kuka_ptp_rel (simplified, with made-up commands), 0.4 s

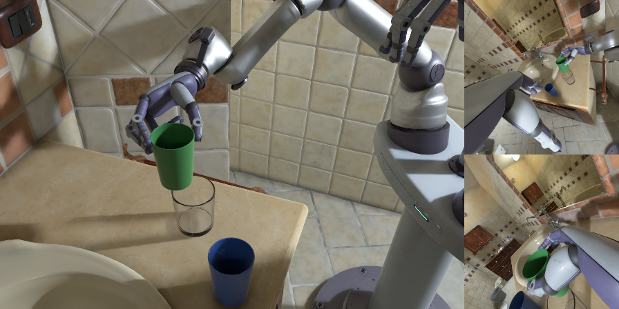R joints -12 47 80 -84 -32 131, 703 66 1102, -3 97 -26, 100 2 -1, 66, tips 17 9 137, 26 93 138, 5 91 138, -11 28 72. L joints -54 -2 83 -44 92 51, 347 183 1297, 0 0 -100, -99 -14 0, 106, tips 17 12 136, 28 -115 137, 5 -116 138, -18 -116 134. Camera 762 684 1592, -20 -73 -65, -97 25 1

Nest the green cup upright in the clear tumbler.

R: PTP_REL {A1 0.15, A2 -0.58, A3 2.63, A4 -2.14, A5 -3.62, A6 -0.45}
R: GRIP(51.0)
